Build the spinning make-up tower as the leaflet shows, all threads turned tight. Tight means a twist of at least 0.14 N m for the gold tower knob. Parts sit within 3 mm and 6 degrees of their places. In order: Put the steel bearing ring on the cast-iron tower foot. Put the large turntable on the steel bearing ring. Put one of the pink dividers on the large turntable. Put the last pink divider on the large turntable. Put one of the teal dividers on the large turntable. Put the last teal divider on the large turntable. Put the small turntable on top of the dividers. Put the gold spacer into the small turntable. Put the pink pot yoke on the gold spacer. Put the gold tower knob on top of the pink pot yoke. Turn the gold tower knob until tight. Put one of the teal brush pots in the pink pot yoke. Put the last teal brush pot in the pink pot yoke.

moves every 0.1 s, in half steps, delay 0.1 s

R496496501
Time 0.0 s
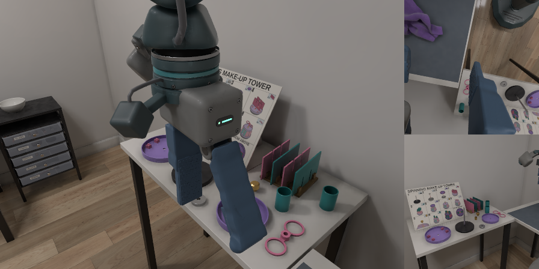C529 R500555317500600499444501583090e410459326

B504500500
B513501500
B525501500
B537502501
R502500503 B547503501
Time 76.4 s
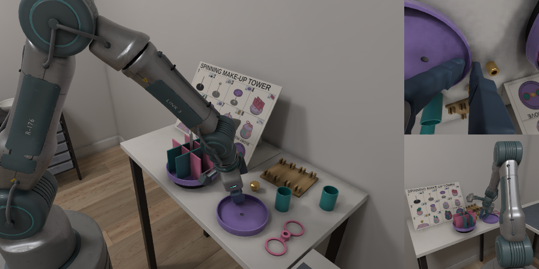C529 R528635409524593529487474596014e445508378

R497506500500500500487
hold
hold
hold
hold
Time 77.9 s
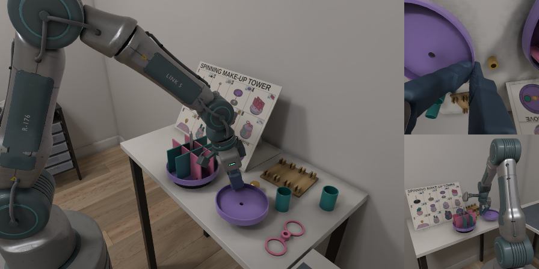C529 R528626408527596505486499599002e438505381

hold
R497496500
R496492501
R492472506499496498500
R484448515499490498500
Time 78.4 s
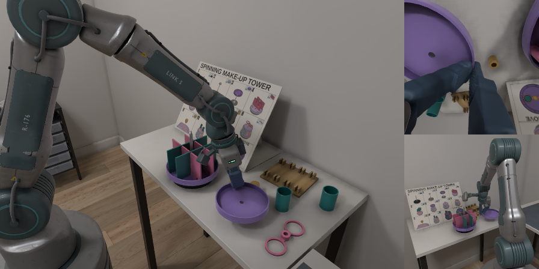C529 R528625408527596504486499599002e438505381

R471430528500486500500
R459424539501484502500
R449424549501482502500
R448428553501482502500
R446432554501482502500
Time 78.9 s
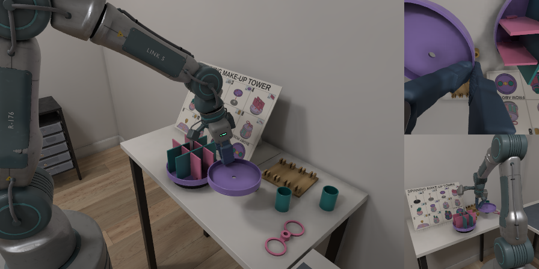C529 R520608417527596508474500596001e425501379

R444434556501482502500
R441436558500482500500
R441438558501482502500
R441440561501482502500
R439446562501482502500
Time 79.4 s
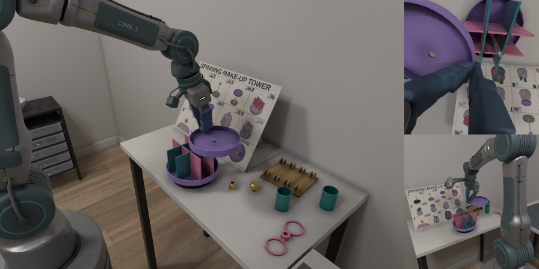C529 R503588434525596513456499590001e410498375

R434458566501482502500
R434476566501480502500
R444514556501482502500
R459548539501488502500
R480558520
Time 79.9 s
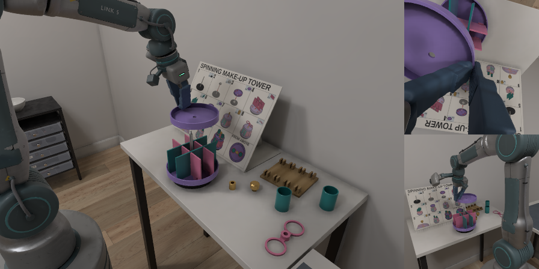C529 R488585450522596517442499582001e408498375

R492546506
R497536500
R498528497
R500516497
hold
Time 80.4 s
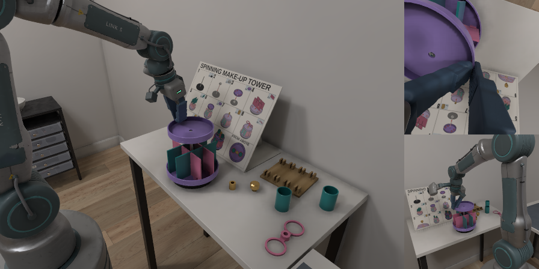C529 R486596452521596518441498581001e410498378

hold
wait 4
R499496496
hold
hold
R499498498
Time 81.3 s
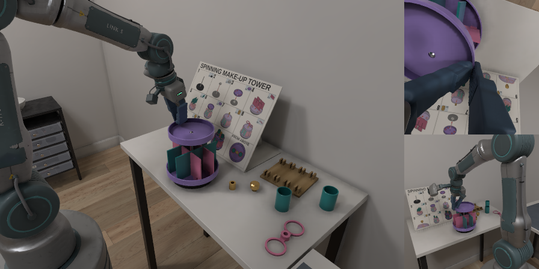C529 R486596452521596518441498581001e410498378

hold
R497498500
R496500501
R497506500
R499510498
R499506498
R499500498
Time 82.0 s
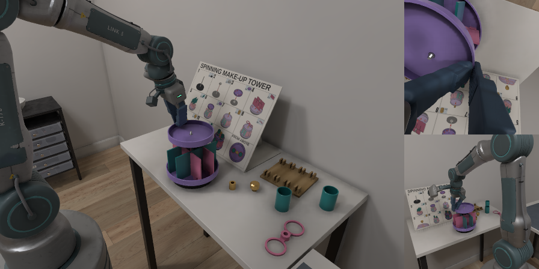C529 R486598452521596517441498581001e411499378

hold
R499498498
R499502498
R499520498
R499538498
R499540498
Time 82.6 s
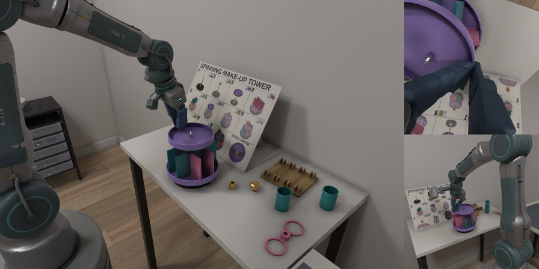C529 R486602452521596517441498581001e411499379

R499528498
R499512498
hold
hold
R498498497500500500510
R499498498500500500508
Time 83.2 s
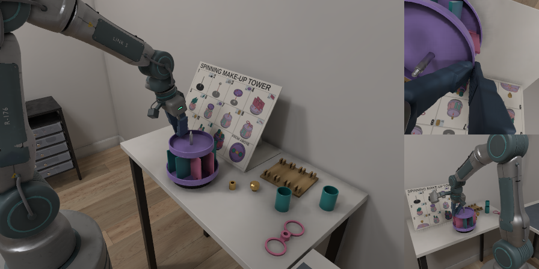C529 R486607452521596518441498581001e414499381

hold
hold
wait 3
R497498500
hold
R497498500
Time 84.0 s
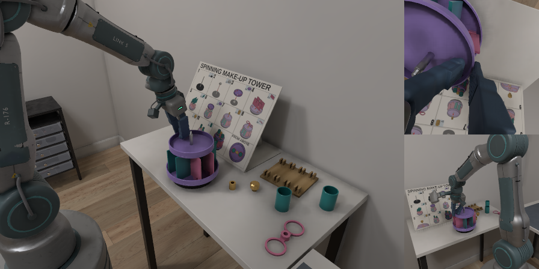C529 R486607452521596518441498581014e414499381

hold
hold
hold
R499470498
R502444496500504500516
R513438485496528505500
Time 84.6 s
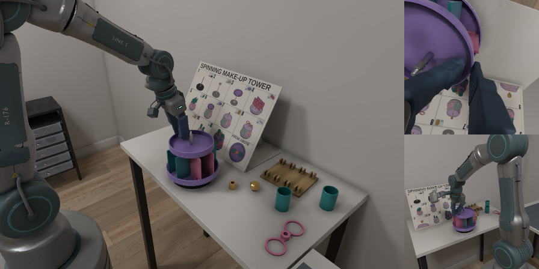C529 R486605453521596517441498581014e413499381

R529446472494552512500
R545458463494562515500
R553468454494564515500
R558474450497564515500
R561478448497564515500
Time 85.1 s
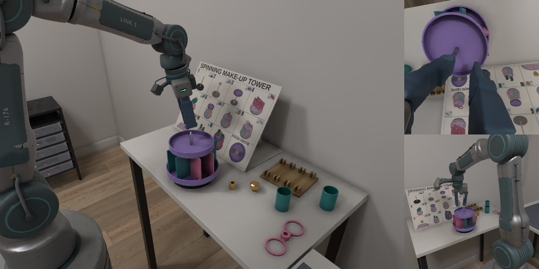C529 R495592445516599505483498598030e416500382

R562482447499564516500
R564486448501564514500
R559494452503564513500
R553504457505564514500
R545514463509564511500
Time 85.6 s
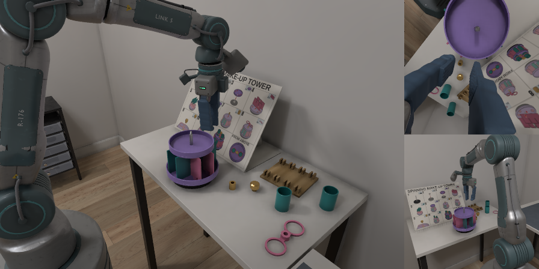C529 R512589431502600500544499590030e430503385

R541522468509564511500
R536530475510562510500
R530540480512562509500
R524546482512564506500
R522552486514564505500
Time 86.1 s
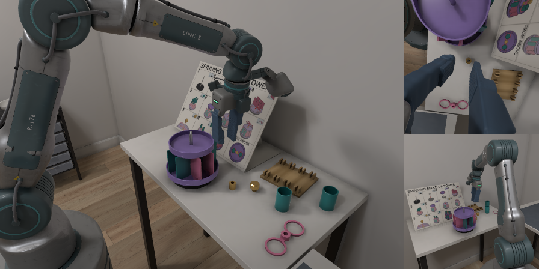C529 R524598422494599514590500543030e442507383

R517558489515564503500
R514564492514564502500
R511568494514564499500
R509570498513560497500
R504560499510550497500
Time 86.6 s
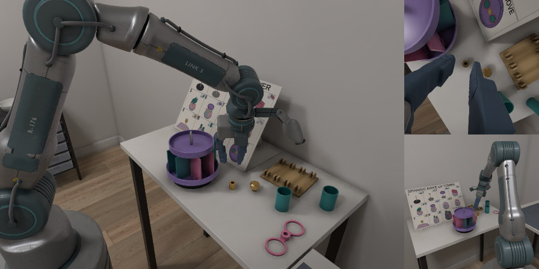C529 R528614420503596528599500488030e444508380

R502544499508536497500
R499522498505518496500
hold
hold
hold
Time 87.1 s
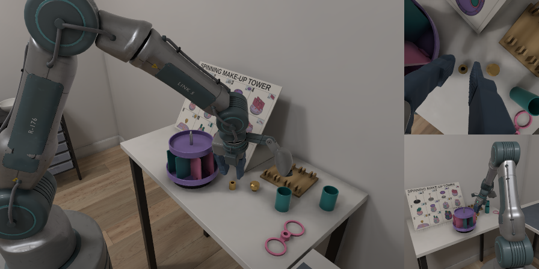C529 R529624419514594532592500461030e445508380

hold
hold
R497498502
R498498504
hold
hold
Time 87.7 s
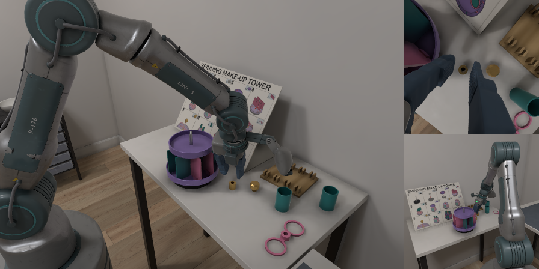C529 R529624420514594532592500461030e445508380

hold
R497518500
R498538501
R500542503
R497532502
R493524500
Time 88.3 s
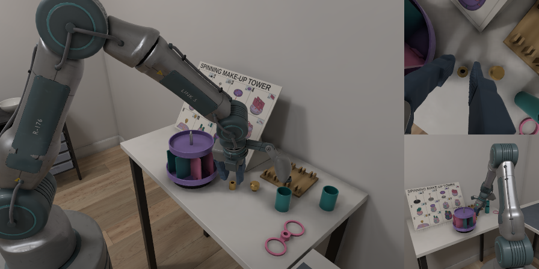C529 R529631420513594532592500461030e449510381

R493518500
hold
R498500501
hold
R497498500500500500470
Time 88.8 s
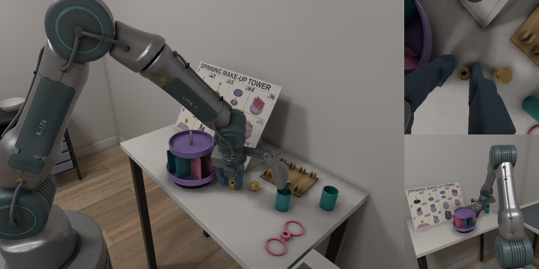C529 R529635421513594532592500461030e451511382

hold
hold
hold
hold
hold
R498484501
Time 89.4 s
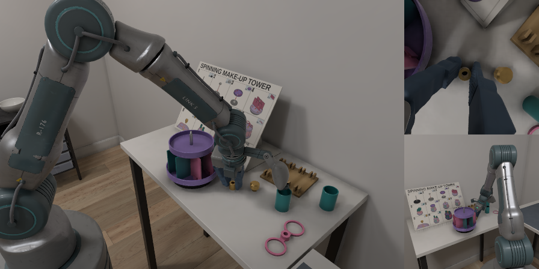C529 R529635420513594532592500461020e451511382

R498462501
R497448500
R497446500
R497460500
hold
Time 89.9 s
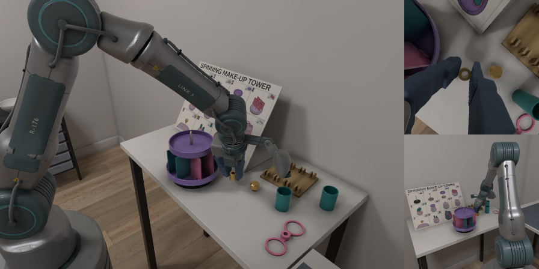C529 R529625420514594532592500461020e446508381

hold
hold
hold
R496470501
R492440503
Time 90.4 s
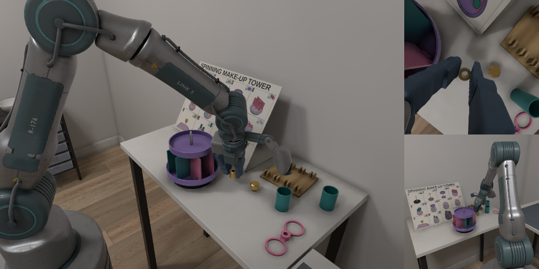C529 R529624421513594532592500461020e445508380

R482416509
R471408515
R457408523
R445416530
R432430537500502500500
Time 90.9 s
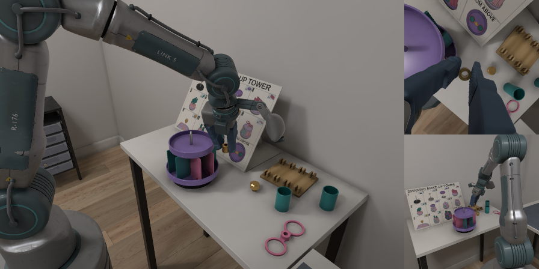C529 R520599426514594531592499461020e427501377

R423442541
R419450545
R420460544498500501500
R437482533
R456502521
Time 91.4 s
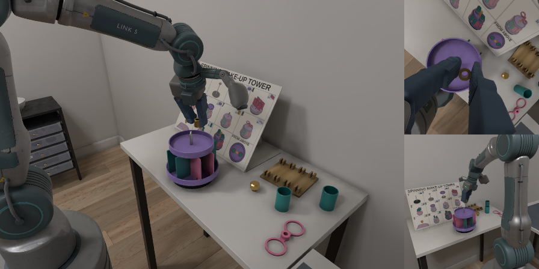C529 R501588436515594530591498459020e412498374

R480506510
hold
R499498498
hold
hold
hold
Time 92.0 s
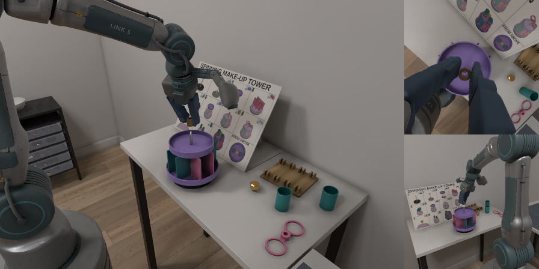C529 R498589438515594530592499460020e410498374

hold
R498498497
hold
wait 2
R502512499
R500528497
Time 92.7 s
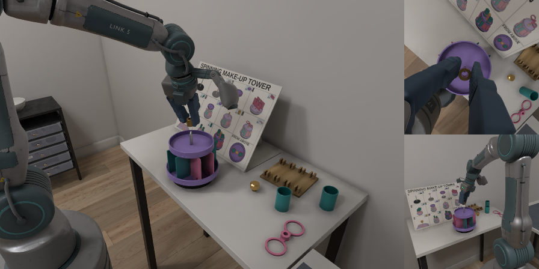C529 R498589438515594530592499460020e409498373

R500532497
R499526498
R497520500
R497518500
hold
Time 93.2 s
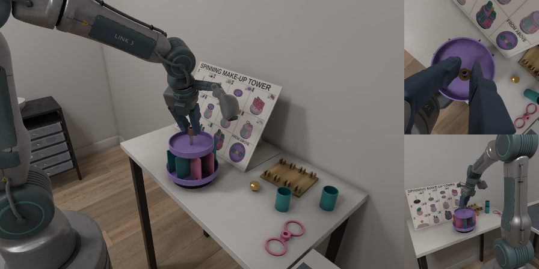C529 R498597438514594530592499460020e412498375

R499502498
hold
hold
R499516498
R499534498
R499536498
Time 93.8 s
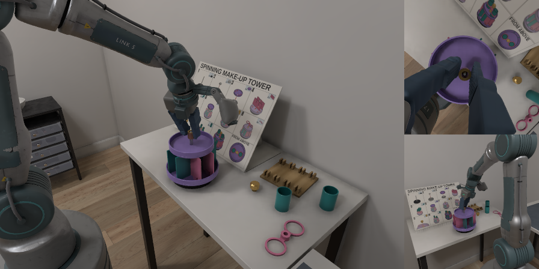C529 R498601438514594530592499460020e413499376

R499526498
R499512498
hold
hold
R499498498500502500510
hold
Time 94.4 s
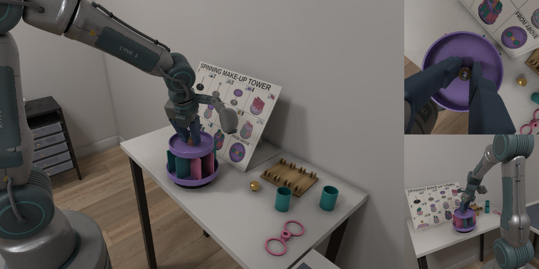C529 R498606438515594530592499460020e416499377

hold
hold
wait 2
R499498498
R500498497
R502498499
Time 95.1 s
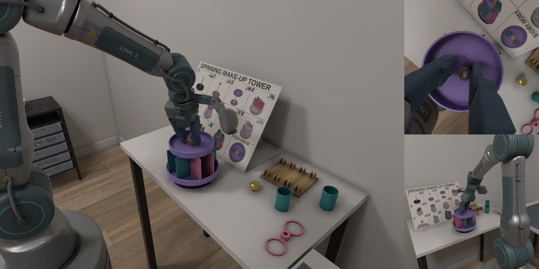C529 R498606438515594530591499459030e416499377

hold
hold
R499498498
hold
R499482498500498500500
R497452500
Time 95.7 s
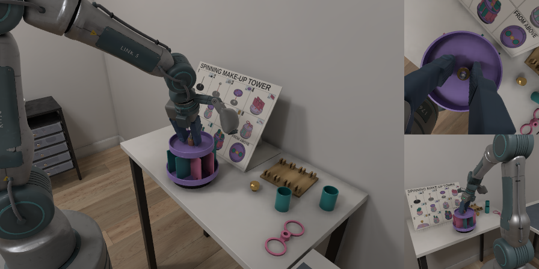C529 R499605438514594530591499460030e415499377

R503442490497482500500
R514460476488454501500
R531484461483436501500
R539500452482432499500
R541508445484432495500
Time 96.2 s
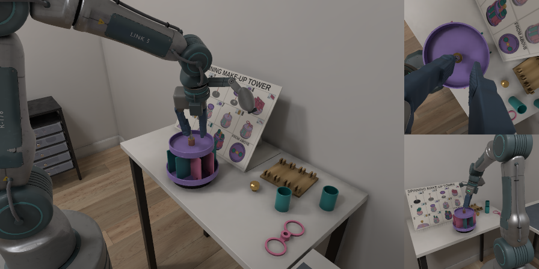C529 R503596432504597525600497495030e418499377

R545514440484430492500
R548518438483430491500
R551520438484432489500
R552522437487432487500
R554524436488432484500
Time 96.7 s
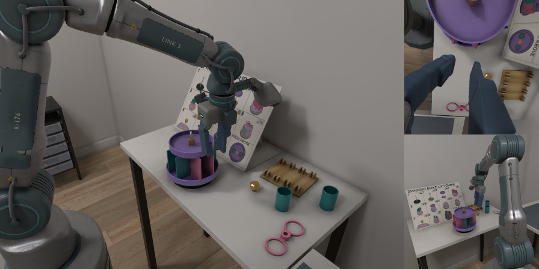C529 R517601415499599510581495558030e431503380

R555526437489434483500
R555526440492434483500
R552526442494436482500
R548524445497440482500
R547522449499442483500
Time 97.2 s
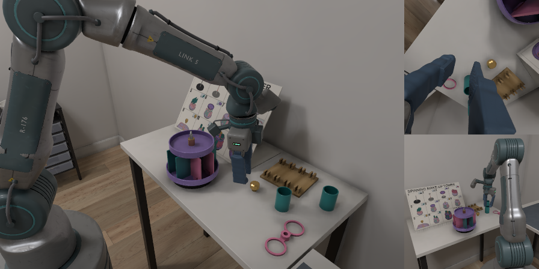C529 R532609398510599505531492595030e439505377

R545522453501446484500
R540520457501450484500
R537520459503450485500
R536520462505452486500
R535520463505454486500
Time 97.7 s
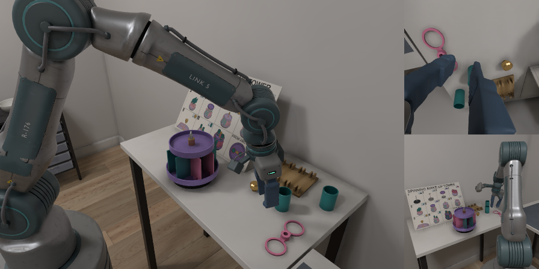C529 R544616386518597515480489597030e446508372

R533520467505454486500
R530522467506454488500
R526524472507456490500
R520524480507462492500
R509516488505472494500
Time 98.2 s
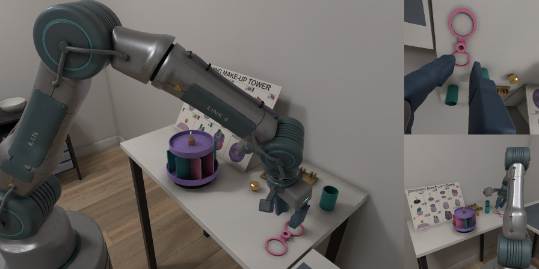C529 R552623377519594529440488579030e456514365

R502506496
hold
hold
hold
hold
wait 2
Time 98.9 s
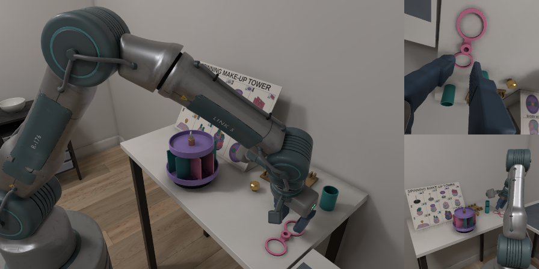C529 R553625376518593532434488574030e459516363

R496496501
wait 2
R498498501
R498500501
R497516500
R494534499
R496542498
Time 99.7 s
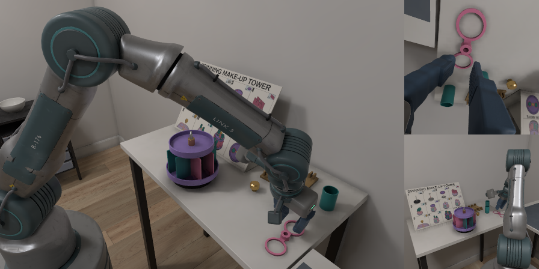C529 R553627376518593532434488574030e461517363

R497538500
R499526498
R499518498
R500508497
hold
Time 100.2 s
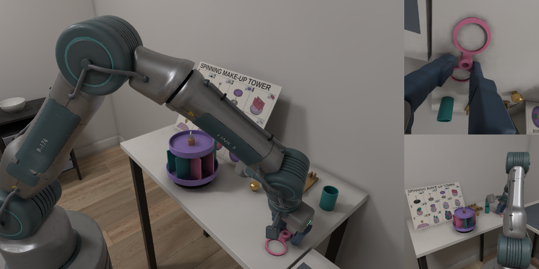C529 R553636376518593532434488574030e464519363

hold
R499500498498500501470
hold
hold
hold
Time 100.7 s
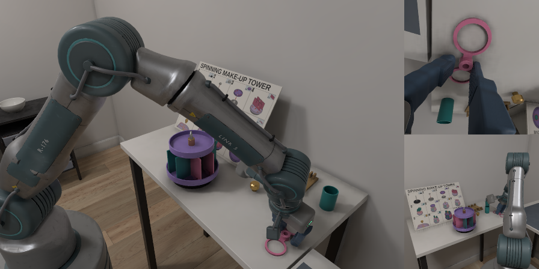C529 R553636376517593531434487574030e464520363

hold
hold
hold
hold
R498496501
R498476501
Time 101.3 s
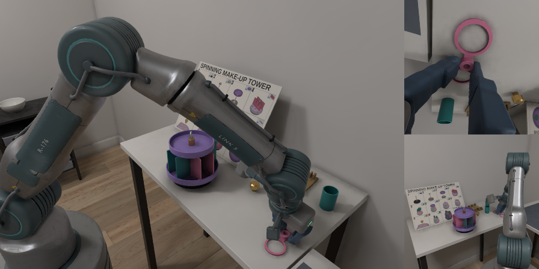C529 R553636376517593531434487574022e465520363

R498452501
R497442500
R497450500
R497470500
hold
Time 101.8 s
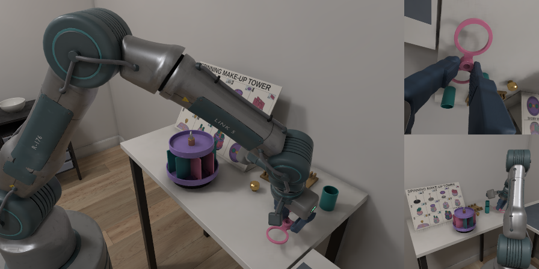C529 R553625375517593531434488574022e460516363

hold
R495480504502510499500
R490460510502522499500
R482448519500530500500
R475448527498534501500
